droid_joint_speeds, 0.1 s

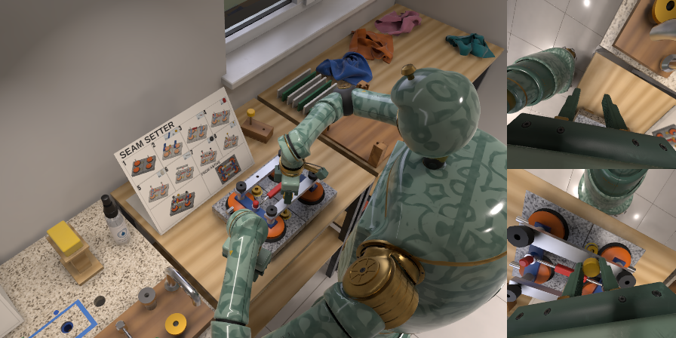R joints 70 26 -79 118 112 -124 -73, 357 -68 152, -1 0 -100, -40 92 1, 28. L joints 49 48 -57 130 112 -132 -151, 344 199 142, 0 0 -100, 100 2 0, 41. Torso joints 366. Base. Camera 114 613 1123, 30 -57 -77, -87 -49 2

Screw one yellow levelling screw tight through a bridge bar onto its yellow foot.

[0.27, 0.04, -0.29, 0.01, -0.10, 0.40, 1.96, 0.85, 0.00, 0.00, 0.00, 0.00, 0.00, 0.00, -0.01, 0.63, 0.000, 0.000, 0.000, 0.00]
